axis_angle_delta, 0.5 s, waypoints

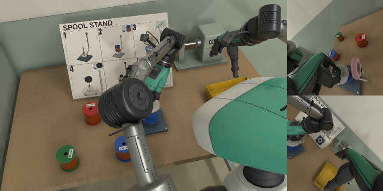R 471 -160 252, 0 0 -100, 100 0 0, 96, tips 15 -12 123, 21 106 124, 4 106 125, -13 107 122, -28 104 102. L 539 70 128, 0 0 -100, 43 -90 0, 15, tips 15 -27 124, 15 -68 126, 6 -45 62, -10 -43 55, -22 -42 51. Base. Camera -39 310 795, 65 -25 -72, -40 -91 -5

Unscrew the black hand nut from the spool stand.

right position: 0.0 0.0 0.0
left position: 0.0 0.0 0.0; gripper: 2.2; thumb: 0.0 0.5 0.0; index: 0.0 -0.4 0.0; middle: 0.0 0.1 0.3; ring: 0.0 0.2 0.2; little: 0.1 0.1 0.2
base: 0.0 0.0 0.0
